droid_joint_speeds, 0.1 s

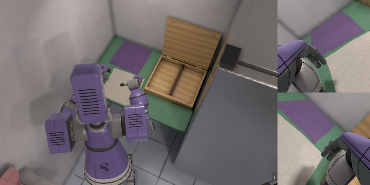R joints 24 13 -8 112 -4 -87 28, 473 -220 113, 0 -1 -100, 95 -32 1, 69, tips 15 5 124, 24 89 126, 6 89 126, -10 40 66. L joints 56 8 -40 75 25 -67 11, 578 -6 117, 1 -1 -100, -89 45 -1, 69, tips 15 -5 124, 23 -89 125, 6 -89 125, -10 -40 66. Torso joints 511. Base. Camera -444 -181 1687, 48 -3 -88, -9 -100 -2

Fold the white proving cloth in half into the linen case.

[0.14, 0.05, -0.27, -0.14, -0.08, -0.03, 0.30, 0.28, 0.000, 0.000, 0.000, 0.000, 0.000, 0.000, 0.000, 0.000, 0.000, 0.000, 0.000, 0.000, 0.14, -0.15, -0.02, -0.34, -0.02, 0.05, -0.02, 0.28, 0.000, 0.000, 0.000, 0.000, 0.000, 0.000, 0.000, 0.000, 0.000, 0.000, 0.000, 0.000, 0.000, 0.000, 0.000, 0.00]
